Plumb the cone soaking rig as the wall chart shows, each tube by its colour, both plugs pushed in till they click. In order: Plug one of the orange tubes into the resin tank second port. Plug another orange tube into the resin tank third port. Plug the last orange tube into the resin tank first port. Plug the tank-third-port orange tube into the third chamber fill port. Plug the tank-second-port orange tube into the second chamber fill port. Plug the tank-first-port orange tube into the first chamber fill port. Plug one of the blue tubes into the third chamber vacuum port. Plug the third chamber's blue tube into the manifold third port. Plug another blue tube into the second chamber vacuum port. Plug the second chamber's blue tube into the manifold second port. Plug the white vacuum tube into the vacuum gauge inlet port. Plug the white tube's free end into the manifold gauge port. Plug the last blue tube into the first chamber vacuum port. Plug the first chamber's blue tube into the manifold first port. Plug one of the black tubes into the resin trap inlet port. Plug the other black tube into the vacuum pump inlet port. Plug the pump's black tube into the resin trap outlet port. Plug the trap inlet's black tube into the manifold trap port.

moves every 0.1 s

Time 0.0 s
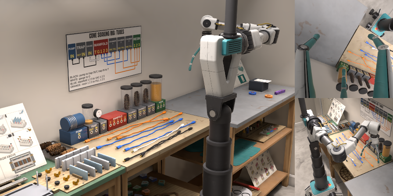C515 R592620870500600500433500425175t500404700i583548700m417548700e673561829

R500498498
B498504500
B493514500
B486528500
B479540500
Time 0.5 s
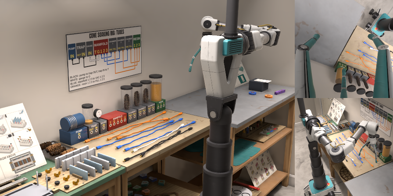C515 R591621863500600499433499426175t500404700i583548700m417548700e672561823

B475548500
B474551501
R498498497 B475549501
B477542500
B482532500
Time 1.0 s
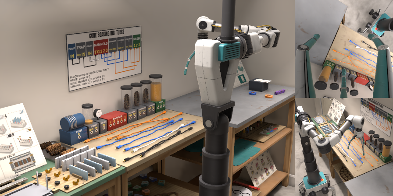C515 R581619831501600500434501425175t500404700i583548700m417548700e664561795

B489519500
hold
hold
hold
hold
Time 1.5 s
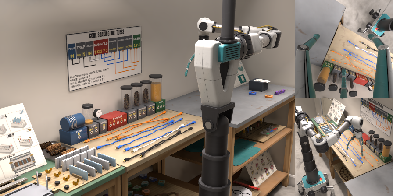C515 R583621831500600499433499425175t500404700i583548700m417548700e664561789

hold
hold
hold
hold
hold
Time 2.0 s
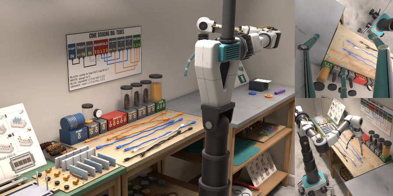C515 R582620830500600500434500425175t500404700i583548700m417548700e663561789

hold
R497500500t500501500i499500500m501500500 B500500500
R493501500t500507500i494497500m506497500
R488503500t500512500i490494500m510494500
R486504501t500511500i490494500m510494500
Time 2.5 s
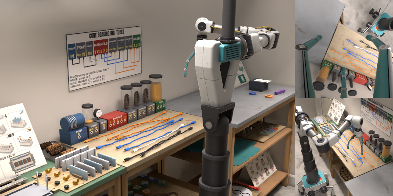C515 R579621830500600500434500425159t500414700i574543700m426543700e661562790

R489503500t500511500i491494500m509494500
Rt500511500i491494500m509494500
Rt500511500i491495500m509495500
Rt500511500i490495500m510495500
Rt500511500i490495500m510495500
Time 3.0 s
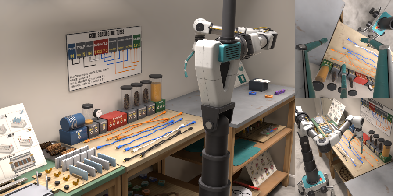C515 R577622831500600500434500425124t500432700i559534700m441534700e659563792

Rt500511500i490495500m510495500
Rt500511500i490494500m510494500
R500498498t500511500i490494500m510494500
R500497497t500511500i490494500m510494500
Rt500512500i490494500m510494500
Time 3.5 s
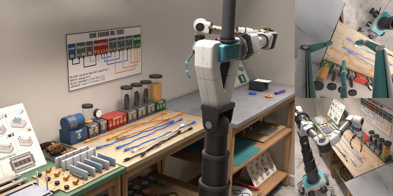C515 R577621830500600500434500425087t500451700i543525700m457525700e659563792

R500497497t500512500i490494500m510494500
Rt500512500i490494500m510494500
Rt500512500i489494500m511494500
Rt500513500i489494500m511494500
Rt500513500i489494500m511494500
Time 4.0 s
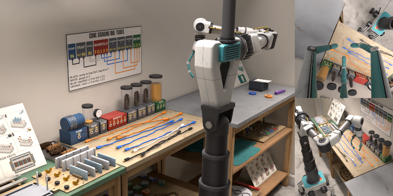C515 R577621830500600500434500425047t500472700i526516700m474516700e659563792

Rt500513500i489493500m511493500
Rt500506500i489493500m511493500
R499500499500501500500t500506500i495497500m505497500
R498502500501505500500t500502499i498499499m502499499
R495505501501510499500t500509498i492496497m508496497
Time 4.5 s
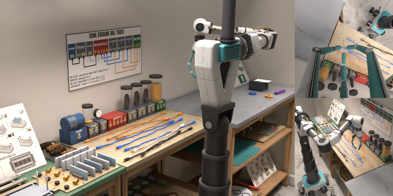C515 R577621830500600500432500426022t500483700i516509700m484509700e659563792

R492508502502515498500t500501500i499499500m501499500
R489512504502520498500t500505499i494496498m506496498
R486516504503525498500t500497501i502501501m498501501
R485519505503529499500
R483522504504533499500
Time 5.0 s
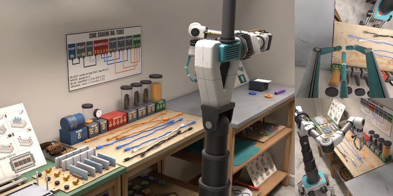C515 R572628833503600503411504455016t500485699i512507699m488507699e654566795

R482523505505536499500
R480525504506537499500
R479526503506538499500
R479527502507538500500
R480527501507537500500
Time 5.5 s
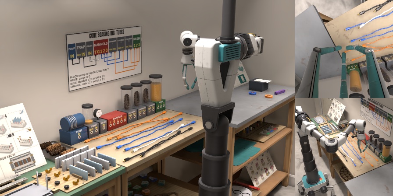C515 R563640836508599508401507510017t500485700i513507699m487507699e645572799

R481525500507535501500
R482523499506532502500
R484521498506529502500
R486518497505525502500
R489514497505520502500
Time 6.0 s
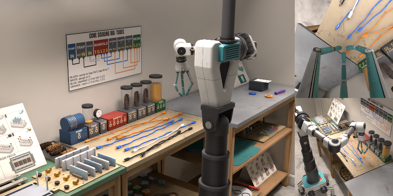C515 R556650836510599512415503553017t500485700i513507699m487507699e637578801

R492510498504515501500
R495506497502509501500
R497502498501505501500
hold
hold
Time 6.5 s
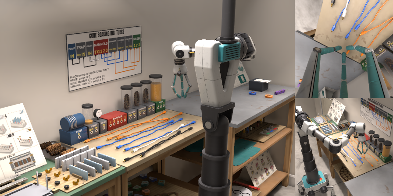C515 R554653836510599513422500562017t500485700i513507699m487507699e635580801

hold
R501512499499500501500
R501527499497499502500
R502540500496499503500
R502543500495500504500e504508497
R502535500496500504500
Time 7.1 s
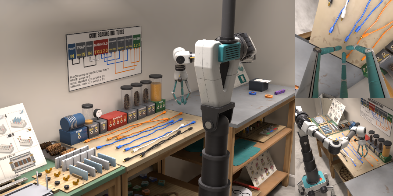C515 R554664836508599509421501562017t500485700i513507699m487507699e636583800

R502524499
R501512499499500502500
R500506498
hold
hold
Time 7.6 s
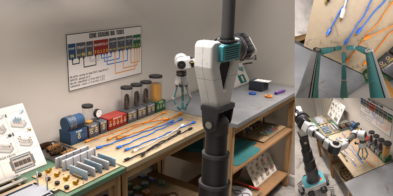C515 R555671836505600506421500562017t500485700i513507699m487507699e636584800

hold
hold
R494507494
R488517490
R483528486
R482533486
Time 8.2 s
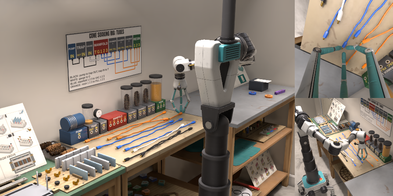C515 R551677834505600506421500562017t500485700i513507699m487507699e633587800

R487532489
R493526493
R498517497
R500510498
R500504499
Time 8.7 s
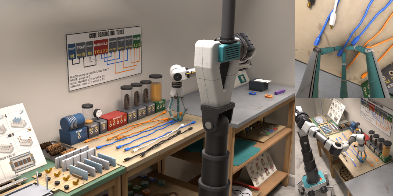C515 R548687831505600506421500562017t500485700i513507699m487507699e629593799

hold
Ri501501501
Rm499500501
hold
Ri502502501
hold
Rt500505500i497499501m505497500
R500501499
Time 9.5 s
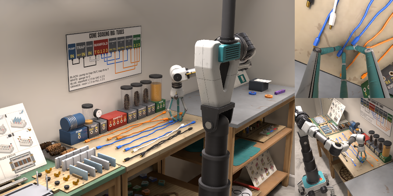C515 R548688831505600506421500562016t500486700i512507699m487507700e629593799

R500502500t500505500m502499500
Rt500499500i496498500
Ri496498500
R501503499i496498500m501499499
R501503499i496498500
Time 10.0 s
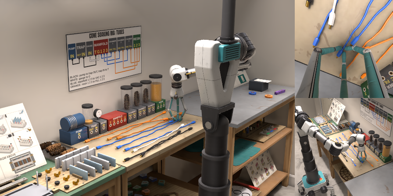C515 R547688831505600506421500562012t500486700i508504699m488507700e629593799

Ri496498500
Ri496498500
R501502499i496498500
R502500499i496498500
R502497499i495498500
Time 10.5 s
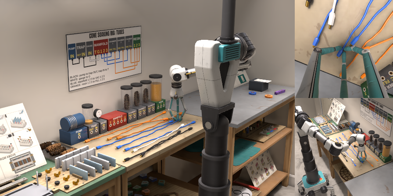C515 R547688831505600506421500562010t500486700i506503700m488507700e629593799

R503490498i495497500
R504479497500501500500i495497499
R513473497500504500500t500507497i492495496m507495497
R529475495500508500500t500519493i479488489m521487491
R544483494500511500500t500529488i467481480m532481483
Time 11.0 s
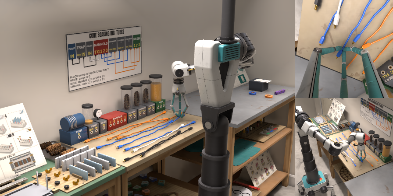C515 R552681831505600506424500565003t500487699i503501700m495504697e634589799

R554491494500514500500t500524491i472484484m522486489
R556500494500514500500t500515495i481489491m510493496
R554508494500514500500t500514495i482490491m509494496
R543515495499511499500t500515495i481489491
R527520496499507499500t500516494i480489490m511493495
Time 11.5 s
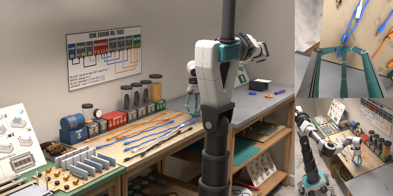C515 R575682829506600505438500579001t500487699i503501700m497502696e652580794

R512519497t500499500i499500499m496502503
R504515498500501500500m498501503
R501508499m499500503
Ri499499500m503498501
Rm504497500
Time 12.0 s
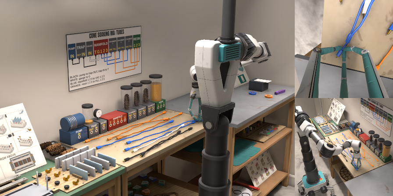C515 R578687829506600504440500580006t500485700i504503700m494504700e652581793

Rm505496500
Rm506496499
Ri499500499m507496499
Rt500511496i484491493m516490492
Rt500523491i471484484m529483483
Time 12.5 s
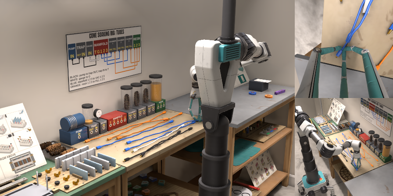C515 R578687829506600505440500580003t500486699i505502700m498502701e652581793

Rt500530486i461478476m537478475
Rt500530487
hold
Rt500529488i462480478m535479477
Rt500523491i471485484m527484483
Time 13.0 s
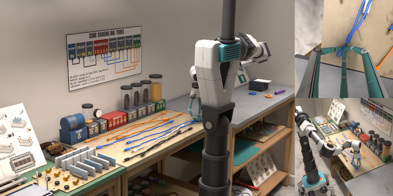C515 R578688829506600504440500580000t500487698i505501699m498502700e652581793

Rt500509497i490496494m507495494
Rt500499501i506505500m491505499
Rt500496501i509506500m488505500
Rt500495502i511506501m487504501
Rt500497501i506503501
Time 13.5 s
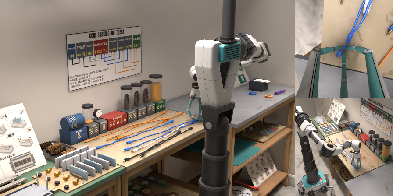C515 R578688829506600504440500580017t500484699i512507698m487507699e652581793

Rt500500501i504502501m498501500
Rt500501500i503502501m502500500
hold
Ri503501501
R499495498
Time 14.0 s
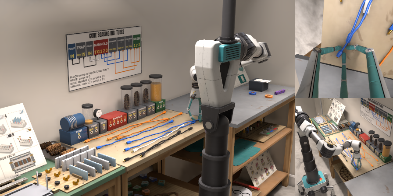C515 R578688829506600504440500580019t500484700i514508699m486508699e652581793

R497490496
R491479495i501501501
R485470494501499500500i498499500e497493503
R470463494500497500500e487498507
R455462494500494500500e474504512
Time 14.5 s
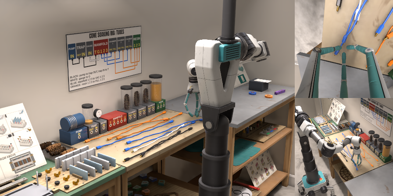C515 R571677827506600505439500579020t500484700i515508700m486508699e651579794

R442469494500492500500e460515515
R436477496500491499500
R439488496500492499500
R447496497500493500500
R461500497500495500500
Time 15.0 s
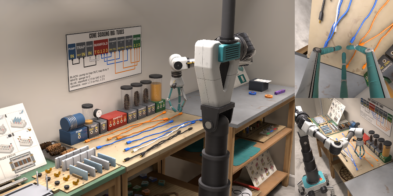C515 R546671826506600505430501571020t500484700i514508700m486508699e632587800

R474500498501496500500
R485500498
R493500498
hold
hold
hold
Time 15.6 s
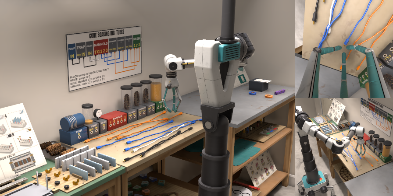C515 R540671826506600506428500569020t500484700i514508700m486508699e625590801

R494508495500499501500
R487517492
R480529488
R479534488500499500500
R484532490500499500500
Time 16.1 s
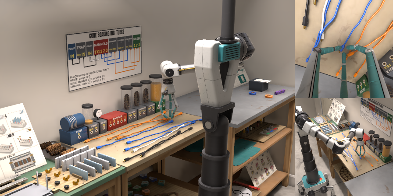C515 R534681822506600505427501569020t500484700i514508700m486508699e620595800

R491525494
R497517497
R500510499
R500505499
hold
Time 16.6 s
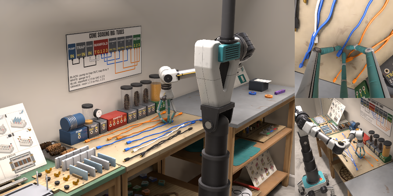C515 R532688822505600505427500568019t500484700i514507699m486508699e617598799

hold
hold
R501501499t500506500i496498501m504497500
R501502499
Rt500506500m504497500
R502503499t500507499i495498500m500500499
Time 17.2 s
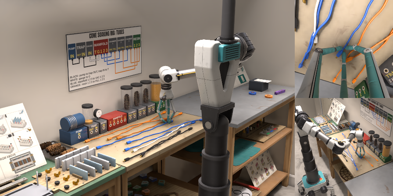C515 R532688822505600506427500568013t500488700i511506700m488507700e617598799

R502504499t500502499i495498500
hold
Ri494498500
Rm499499500
Ri494498500
